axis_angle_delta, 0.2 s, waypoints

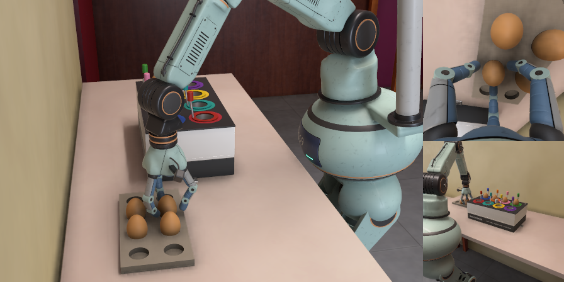R 487 234 41, -1 -1 -100, 95 -30 0, 54, tips 0 -35 146, 31 18 147, -30 17 147. Base. Camera 589 1263 655, -18 -90 -41, -98 20 -1

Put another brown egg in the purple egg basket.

position: 0.0 0.0 0.0; rotation: 0.49 -0.87 -0.10 0.1; gripper: 4.8; thumb: 0.0 0.4 0.0; index: -0.5 -0.3 0.0; middle: 0.4 -0.2 0.0
base: 0.0 0.0 0.0
